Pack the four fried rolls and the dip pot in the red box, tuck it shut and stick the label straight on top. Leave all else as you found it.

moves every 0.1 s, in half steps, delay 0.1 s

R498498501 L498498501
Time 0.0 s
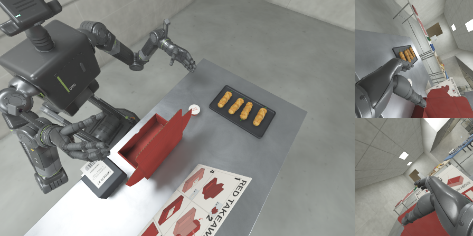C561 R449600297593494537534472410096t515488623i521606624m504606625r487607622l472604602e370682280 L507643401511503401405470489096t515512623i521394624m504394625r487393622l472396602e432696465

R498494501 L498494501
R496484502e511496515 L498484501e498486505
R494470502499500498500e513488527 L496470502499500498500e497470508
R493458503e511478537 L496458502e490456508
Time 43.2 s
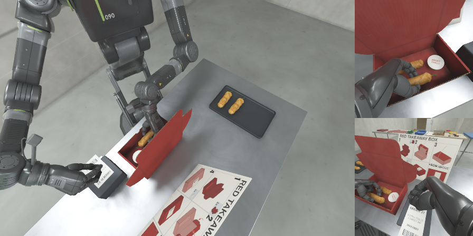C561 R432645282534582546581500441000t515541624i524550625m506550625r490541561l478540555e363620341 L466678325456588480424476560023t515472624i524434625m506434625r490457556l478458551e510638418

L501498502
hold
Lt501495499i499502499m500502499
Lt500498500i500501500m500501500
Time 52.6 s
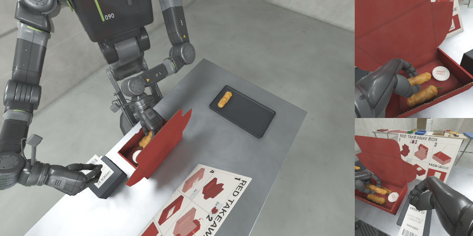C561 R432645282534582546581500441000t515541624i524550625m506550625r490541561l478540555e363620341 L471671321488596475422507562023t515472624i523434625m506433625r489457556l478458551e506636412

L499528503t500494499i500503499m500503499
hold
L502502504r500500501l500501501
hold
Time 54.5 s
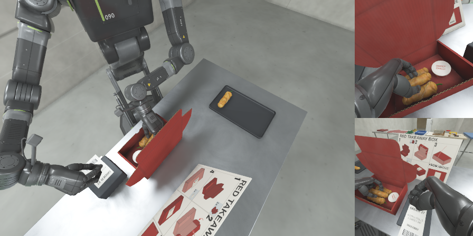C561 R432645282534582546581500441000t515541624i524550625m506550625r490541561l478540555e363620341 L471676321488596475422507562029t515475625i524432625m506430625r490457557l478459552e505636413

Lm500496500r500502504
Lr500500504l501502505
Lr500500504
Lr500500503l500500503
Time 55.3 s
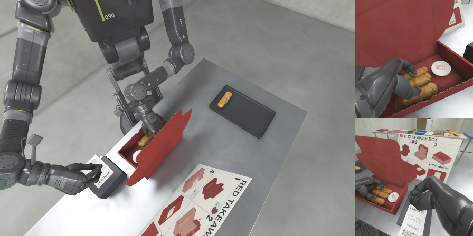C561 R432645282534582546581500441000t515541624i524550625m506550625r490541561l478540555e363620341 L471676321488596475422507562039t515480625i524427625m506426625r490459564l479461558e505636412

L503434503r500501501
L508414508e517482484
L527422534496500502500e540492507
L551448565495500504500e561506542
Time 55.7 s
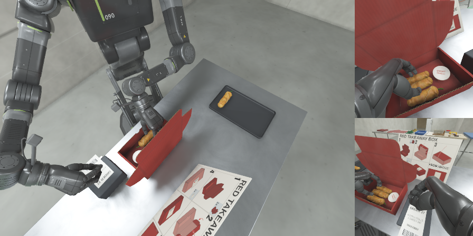C561 R432645282534582546581500441000t515541624i524550625m506550625r490541561l478540555e363620341 L471663322488596474422507562039t515480625i524427625m506426625r490459566l478461559e509634411

L572478589496500506500e575520577
L581492596495500509500e581518594
L588504596494500507500e583510606
L590506590494500507500e581498611
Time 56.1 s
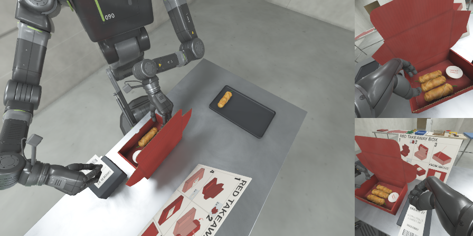C561 R432645282534582546581500441000t515541624i524550625m506550625r490541561l478540555e363620341 L484659338484594471421506562039t515480625i524427625m506426625r490460566l478461559e524637428

L596508584494500507500e580486614
L600508578495500509500e579476617
L602508574495500509500e575464618
L605508569494500507500e569450619
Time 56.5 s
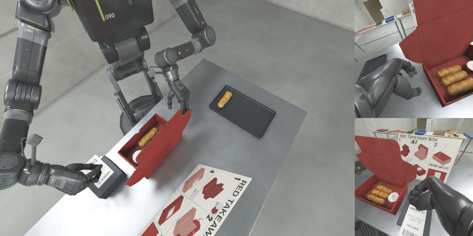C561 R432645282534582546581500441000t515541624i524550625m506550625r490541561l478540555e363620341 L502660353480592467421504561039t515480625i524426625m506426625r490460566l478461559e539633451

L608510566494500507500e563438615
L610512562494500507500e557426611
L612512560493500509500e549420603
L613514557493500509500e542414595
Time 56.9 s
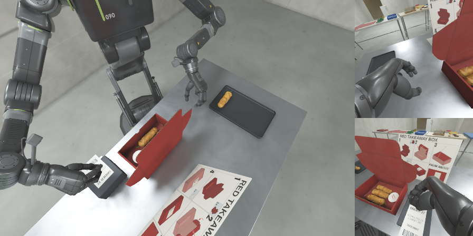C561 R432645282534582546581500441000t515541624i524550625m506550625r490541561l478540555e363620341 L525663366475590463421503561039t515480625i524426625m506426625r490460566l478461559e550620472

L614518554493500509500e534414581
L613518553494500507500
L612520551494500507500
L612522551492500508500
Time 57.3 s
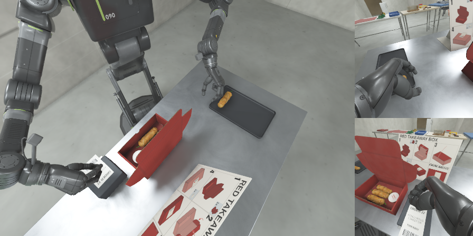C561 R432645282534582546581500441000t515541624i524550625m506550625r490541561l478540555e363620341 L544666375471587460421501561039t515480625i524426625m506426625r490460566l478461559e555604486

L607522549492500508500
L599522545494500507500
L576516536495500504500
L553510523497498503500
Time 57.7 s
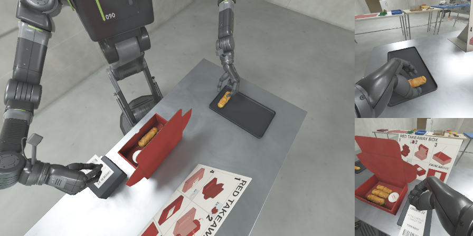C561 R432645282534582546581500441000t515541624i524550625m506550625r490541561l478540555e363620341 L563670384466584457421500561039t515480625i524426625m506426625r490460566l478461559e557595491

L527506513
hold
hold
hold
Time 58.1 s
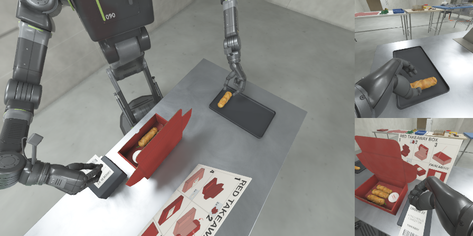C561 R432645282534582546581500441000t515541624i524550625m506550625r490541561l478540555e363620341 L568671386466583456421500561039t515480625i524426625m506426625r490460566l478461559e557594491

hold
hold
L496500500
hold
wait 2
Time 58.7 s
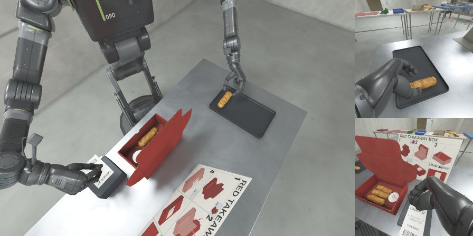C561 R432645282534582546581500441000t515541624i524550625m506550625r490541561l478540555e363620341 L568672386466583456421500561039t515480625i524426625m506426625r490460566l478461559e557595491

L500498500500502500500t500502499i500498500m500498500
L500498500500504500500
hold
hold
L498498501
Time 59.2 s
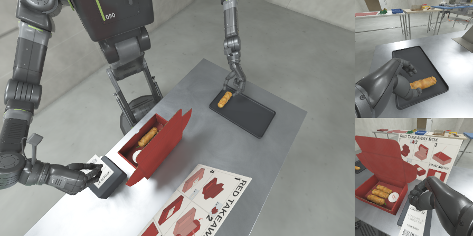C561 R432645282534582546581500441000t515541624i524550625m506550625r490541561l478540555e363620341 L568672386465583456422500562043t515482624i524425625m506425625r490460566l478461559e558594490

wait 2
L494508496
L489520489
L483536481
L481544475
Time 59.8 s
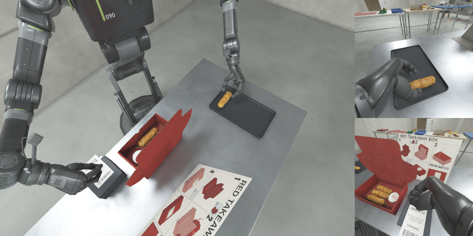C561 R432645282534582546581500441000t515541624i524550625m506550625r490541561l478540555e363620341 L566675384465583456422500562043t515482624i524425625m506425625r490460566l478461559e557598489

L482542477
L486530482
L492516490
hold
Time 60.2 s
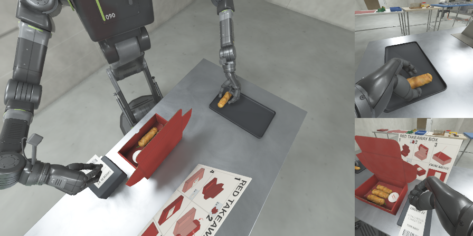C561 R432645282534582546581500441000t515541624i524550625m506550625r490541561l478540555e363620341 L564682380465583456422500562043t515482624i524425625m506425625r490460565l478461559e555605486

Lr500500501
L499500503500502500500
hold
hold
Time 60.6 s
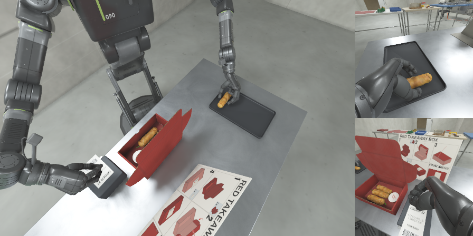C561 R432645282534582546581500441000t515541624i524550625m506550625r490541561l478540555e363620341 L564682380465583457422500563043t515482624i524425625m506424625r490460566l478461559e555605486

Lm501500500
Lt500495500i500505500m500506500
Lt500489500i500510500m500511500
Lt500489500i500511500m500512500
Lt500494501i500506501m500505500
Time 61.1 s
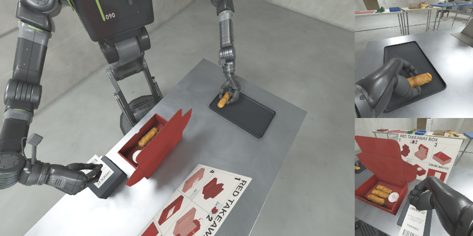C561 R432645282534582546581500441000t515541624i524550625m506550625r490541561l478540555e363620341 L564682380465583457422500563029t515476624i524433625m507431626r490460566l478461559e555605486

Lt501500500i500499500m500502499
Lt501495498i499500499m499503498r500500499l501500499
Lt501490497i499503498m499505497r500500497l501500497
hold
L500492500t500491498i500504499m500506498r500500497l501500497
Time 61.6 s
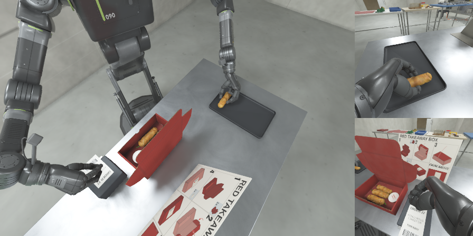C561 R432645282534582546581500441000t515541624i524550625m506550625r490541561l478540555e363620341 L564682380465583457422500563027t515475624i523433625m506432625r490460564l479461557e555605486

L500476500m500505499r500500497
L499450498l500500498
L496422500t500495499i500502500m500503500r500500497l500500498
L477416492l500500498e514454512
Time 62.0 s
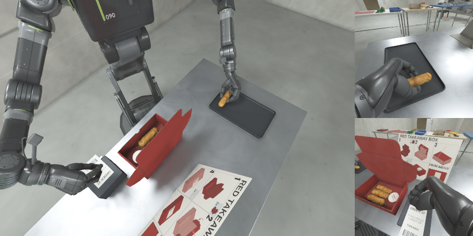C561 R432645282534582546581500441000t515541624i524550625m506550625r490541561l478540555e363620341 L564676380465583457422500563026t515474624i524434625m506433625r490460561l479461555e557601487

L444426480m500503499r500499498l500499498e508476503
L411448468502500499500t499495499r500499498e500512489
L396464463t499494499m500504499l500499499e492540480
L391474461t500493499m500504499r500499498l500499499e488556470
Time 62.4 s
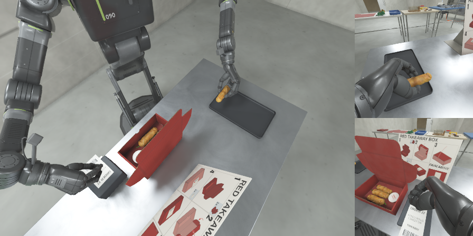C561 R432645282534582546581500441000t515541624i524550625m506550625r490541561l478540555e363620341 L552664376465583457422500563026t515474624i524434625m506433625r490459558l478460553e557600486

L391476461t501492498i499503499e484562461
L388478460502500499500m500505498r500499499l500499499e481570449
L390478459i499504499m500506498r500499499e475574441
L392480459501500497500t500494499m500505498e469576431
